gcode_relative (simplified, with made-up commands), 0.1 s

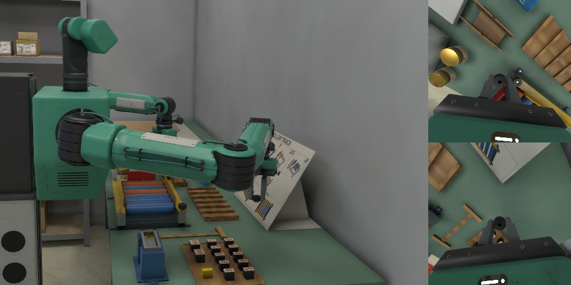R 594 -107 139, 0 0 -100, 86 -51 0, 27. L 380 460 139, 0 0 -100, 47 -88 0, 27. Base. Camera 106 -1600 600, 22 96 -19, 97 -22 3

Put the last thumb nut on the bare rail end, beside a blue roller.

T1 G91 G1 X-10.2 Y9.7 Z0.5 A0.1 B0.0 C3.9 S17.0
T2 G91 G1 X0.0 Y0.0 Z0.0 A0.0 B0.0 C0.0 S0.0
